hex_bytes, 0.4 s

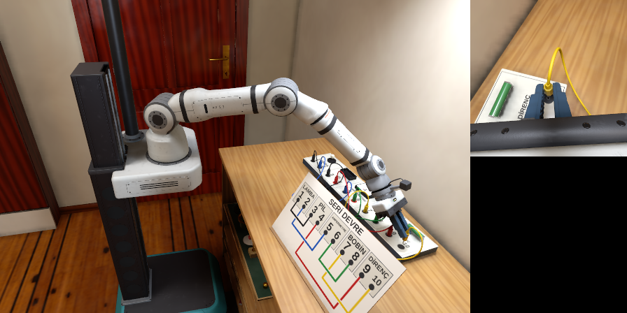R 544 726 736, 44 70 -56, -78 -2 -63, 12. Base. Camera 817, 1 53 85, 100 -2 0

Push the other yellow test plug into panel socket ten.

7DD7F581F800800800FFF800800800
